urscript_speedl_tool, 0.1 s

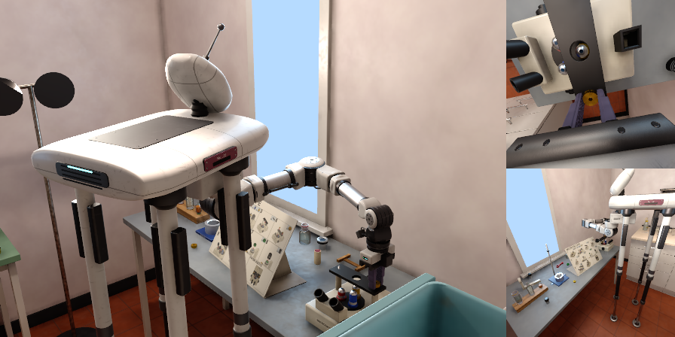R 352 859 1356, 1 100 0, 78 0 62, 25. Base. Camera 1026, -1 33 94, 100 3 0

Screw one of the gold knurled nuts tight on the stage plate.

speedl(in_tool([0.000, 0.000, 0.000, -0.02, -0.02, -0.03]), a=5)
rq_move(162)
set_base([0.000, 0.000, 0.00])
